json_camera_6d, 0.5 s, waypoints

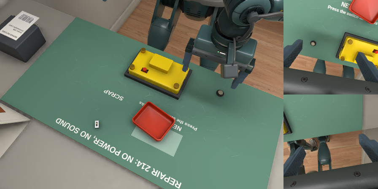R -158 -298 639, 0 48 88, -91 -35 19, 110. L 163 -48 534, 0 48 88, -91 -35 19, 110. Base. Camera 617, 0 -48 -88
{"right": {"position": [-0.158, -0.298, 0.639], "rotation": [-0.404, 0.802, -0.440, -0.915, -0.355, 0.193], "gripper": 0.110}, "left": {"position": [0.163, -0.048, 0.534], "rotation": [-0.404, 0.803, -0.439, -0.915, -0.355, 0.193], "gripper": 0.110}, "base": [0.000, 0.000, 0.000]}

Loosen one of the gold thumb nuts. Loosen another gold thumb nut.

{"right": {"position": [-0.157, -0.299, 0.639], "rotation": [-0.404, 0.802, -0.440, -0.915, -0.355, 0.192], "gripper": 0.110}, "left": {"position": [0.164, -0.049, 0.534], "rotation": [-0.403, 0.802, -0.440, -0.915, -0.355, 0.192], "gripper": 0.110}, "base": [0.043, 0.007, -0.061]}
